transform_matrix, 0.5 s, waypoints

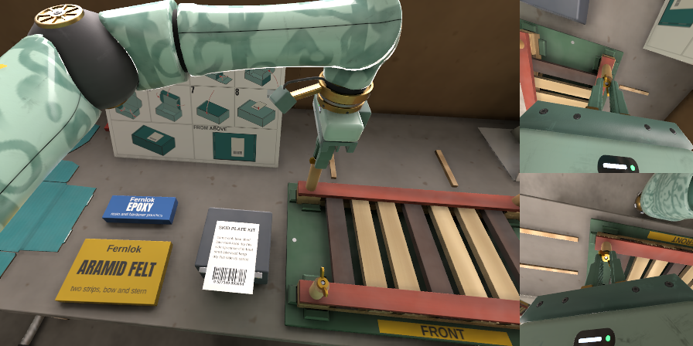R 267 -484 935, 1 0 -100, -39 92 -1, 13. L 469 -77 967, 0 2 -100, 100 6 0, 13. Base. Head 5 52. Camera 172 6 1292, 61 5 -79, 9 -100 0
right matrix: -0.920 -0.391 0.010 0.267 -0.391 0.920 -0.001 -0.484 -0.009 -0.005 -1.000 0.935; gripper: 0.013
left matrix: -0.056 0.998 0.001 0.469 0.998 0.056 0.016 -0.077 0.016 0.002 -1.000 0.967; gripper: 0.013
base: 0.000 0.000 0.000
head: 0.087 0.908

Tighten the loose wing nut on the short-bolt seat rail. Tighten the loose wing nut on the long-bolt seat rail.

right matrix: -0.687 0.726 0.008 0.267 0.726 0.687 -0.001 -0.483 -0.007 0.005 -1.000 0.935; gripper: 0.000
left matrix: 0.917 0.399 0.008 0.469 0.399 -0.917 0.006 -0.077 0.010 -0.003 -1.000 0.967; gripper: 0.000
